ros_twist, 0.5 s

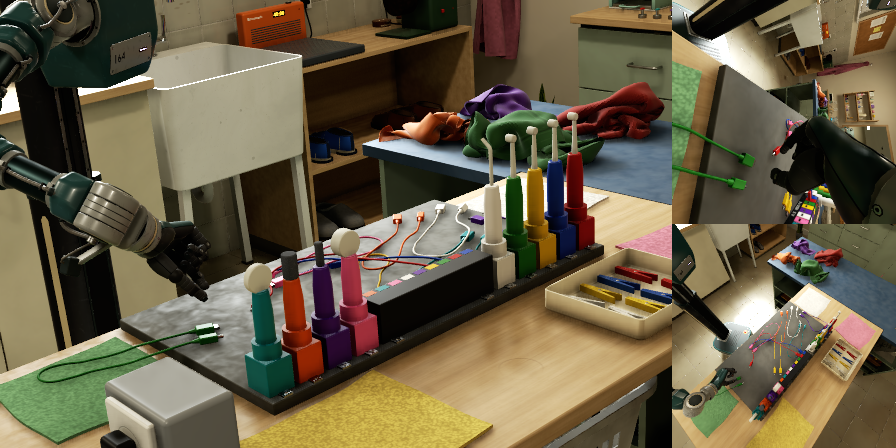R 471 -395 89, 51 27 -82, -46 89 0, 13, tips 15 27 125, 15 67 125, 6 43 74, -10 40 66, -21 39 59. Base. Camera 1320 -1635 710, -42 84 -34, 91 41 -8

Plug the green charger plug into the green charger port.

twist: {linear: {x: -0.010, y: -0.029, z: -0.041}, angular: {x: 0.00, y: 0.01, z: 0.30}}
gripper: {position: 0.013}
thumb: {thumb_x: 0.000, thumb_y: 0.000, thumb_z: 0.000}
index: {index_x: 0.000, index_y: 0.000, index_z: 0.000}
middle: {middle_x: 0.000, middle_y: 0.000, middle_z: 0.000}
ring: {ring_x: 0.000, ring_y: 0.000, ring_z: 0.000}
little: {little_x: 0.000, little_y: 0.000, little_z: 0.000}
cmd_vel: {linear: {x: 0.000, y: 0.000}, angular: {z: 0.000}}
